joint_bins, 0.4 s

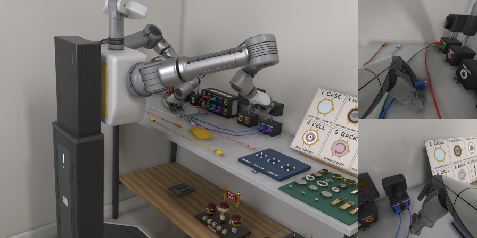R joints 102 78 -107 117 -133 52 -41, 646 -280 146, 40 42 -81, 71 -70 0, 22, tips 15 24 122, 17 77 124, 7 47 80, -11 44 71. L joints 96 41 -119 96 -112 86 17, 628 275 4, 56 15 -82, 28 -96 1, 7, tips 17 -34 122, 19 -67 124, 7 -47 80, -11 -43 71. Torso joints 635. Base. Camera -718 -1358 655, 60 73 -32, 78 -62 6

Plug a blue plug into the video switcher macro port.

128 128 128 128 128 128 128 54 128 128 128 128 128 128 128 128 128 128 128 128 128 128 128 128 128 128 128 8 128 125 128 128 131 128 128 128 128 128 128 128 128 128 128 128
